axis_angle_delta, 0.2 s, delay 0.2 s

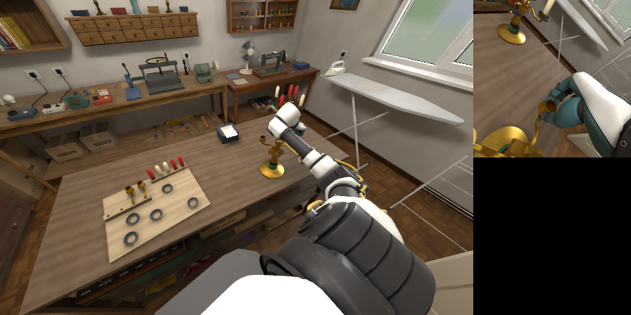R 397 -656 181, 4 -4 -100, 8 -100 4, 19, tips 16 30 126, 21 65 128, 4 62 127, -10 40 66, -21 39 60. Base. Head -37 46. Camera 55 -55 696, 55 -42 -72, -61 -79 0

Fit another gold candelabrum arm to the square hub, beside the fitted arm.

position: 0.0 0.0 -0.1; rotation: -0.99 -0.15 0.08 0.6; gripper: 0.7; thumb: 0.0 0.0 0.0; index: 0.0 0.1 0.0; middle: 0.0 0.1 0.0; ring: 0.0 0.0 -0.1; little: 0.1 -0.1 -0.1
base: 0.0 0.0 0.0
head: 0.1 0.0
